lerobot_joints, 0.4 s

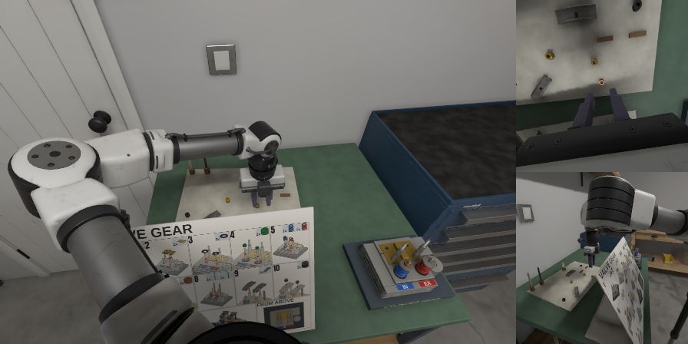R joints -44 103 102 112 -97 -74 -66, 693 -81 98, 1 0 -100, 0 -100 0, 29. Torso joints 683. Base. Camera 251 -11 658, 71 -10 -70, -13 -99 0
{"j1.pos": -44.0, "j2.pos": 102.9, "j3.pos": 102.2, "j4.pos": 112.3, "j5.pos": -97.3, "j6.pos": -74.0, "j7.pos": -66.0, "grip.pos": 26, "t1.pos": 682.8, "forward.pos": 0.0, "left.pos": 0.0, "turn_left.pos": 0.0}

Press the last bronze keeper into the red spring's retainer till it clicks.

{"j1.pos": -43.9, "j2.pos": 102.2, "j3.pos": 102.8, "j4.pos": 112.1, "j5.pos": -96.5, "j6.pos": -73.7, "j7.pos": -66.1, "grip.pos": 20, "t1.pos": 682.6, "forward.pos": 0.0, "left.pos": -0.1, "turn_left.pos": 0.0}
